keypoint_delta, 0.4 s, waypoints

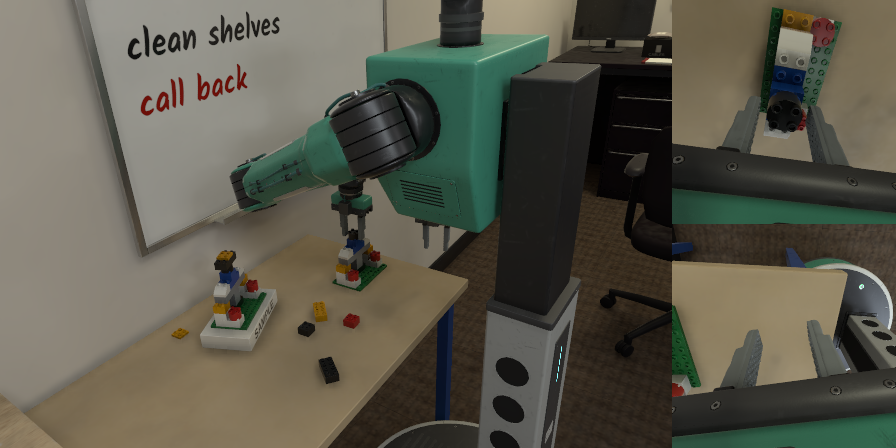R 239 708 1307, 0 100 -2, 92 -1 -39, 44. L 6 680 1353, 0 100 1, 84 1 -55, 44. Base. Camera 817, -3 43 90, 100 6 0

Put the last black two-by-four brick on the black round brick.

R500500500 L498473489501501500500501498 B500500500
